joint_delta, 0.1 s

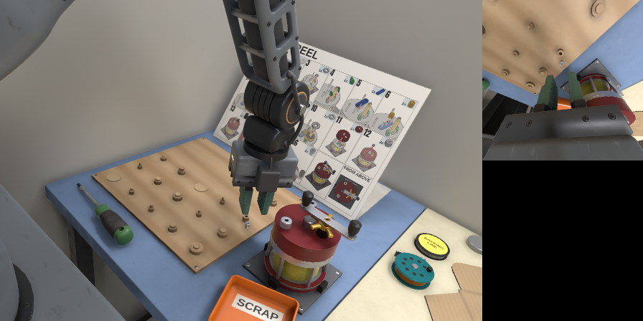R joints 2 41 109 0 30 128, 490 -12 68, 0 0 -100, 77 -64 0, 21. Torso joints 519. Base. Camera 58 -277 455, 70 49 -52, 64 -75 15

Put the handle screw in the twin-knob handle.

R500527495502476499500 B500500500
